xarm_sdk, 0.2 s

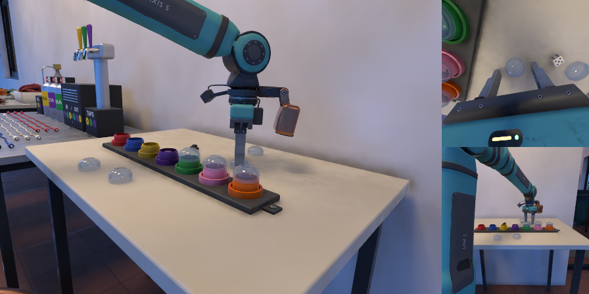R 536 -414 27, 0 0 -100, 91 42 0, 63. Camera 0 -680 191, 84 50 -23, 52 -86 4
arm.set_servo_cartesian([536.1, -414.1, 27.1, -180.0, -0.2, 115.1])
arm.set_gripper_position(488)

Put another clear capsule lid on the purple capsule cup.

arm.set_servo_cartesian([536.2, -414.4, 16.1, -180.1, 0.0, 115.1])
